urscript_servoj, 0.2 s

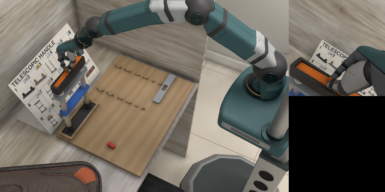R joints -25 46 70 26 23, 711 329 364, -5 23 -97, 99 12 -2, 0, tips 17 38 124, 17 56 125, 7 45 62. Torso joints 744. Base. Camera -82 989 1456, 34 -51 -79, -83 -56 1
servoj([-0.4309, 0.8030, 1.2223, 0.4517, 0.3972])
rq_move(255)
set_thumb([0.017, 0.038, 0.124])
set_index([0.017, 0.056, 0.125])
set_middle([0.007, 0.045, 0.062])
set_torso([0.744])
set_base([0.000, 0.000, 0.0000])

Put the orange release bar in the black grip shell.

servoj([-0.4302, 0.7729, 1.3175, 0.3153, 0.3863])
set_thumb([0.018, 0.047, 0.121])
set_index([0.018, 0.046, 0.122])
set_middle([0.006, 0.045, 0.062])
set_base([0.000, 0.000, 0.0003])
